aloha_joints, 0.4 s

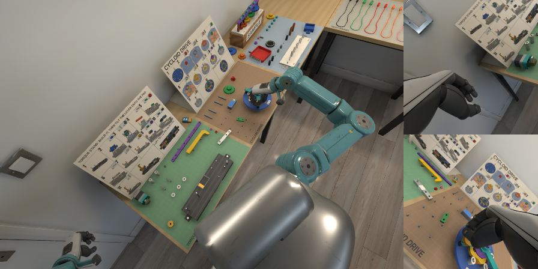R joints 130 122 -104 115 87 -68 -9, 352 -547 89, 0 1 -100, 100 5 0, 0, tips 28 51 118, 24 57 125, 5 59 125. L joints 122 67 -105 104 85 -57 23, 572 318 143, -1 0 -100, -95 30 1, 16, tips 15 -31 125, 24 -63 126, 7 -63 126. Torso joints 210. Base. Camera 156 47 916, 36 -33 -87, -83 -55 -13
[2.131, 1.163, -1.829, 1.817, 1.478, -0.994, 0.402, 0.17, 0.015, -0.031, 0.125, 0.024, -0.063, 0.126, 0.007, -0.063, 0.126, 2.267, 2.125, -1.817, 2.006, 1.525, -1.182, -0.160, 0.00, 0.028, 0.051, 0.118, 0.024, 0.057, 0.125, 0.005, 0.059, 0.125, 0.210, 0.000, 0.000, 0.000]

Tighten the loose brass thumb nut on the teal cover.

[2.130, 1.163, -1.829, 1.815, 1.480, -0.993, 0.399, 0.17, 0.015, -0.031, 0.125, 0.024, -0.063, 0.126, 0.007, -0.063, 0.126, 2.266, 2.129, -1.813, 2.007, 1.526, -1.191, -0.165, 0.49, 0.014, 0.010, 0.124, 0.024, 0.074, 0.126, 0.007, 0.075, 0.126, 0.210, 0.000, 0.000, 0.000]
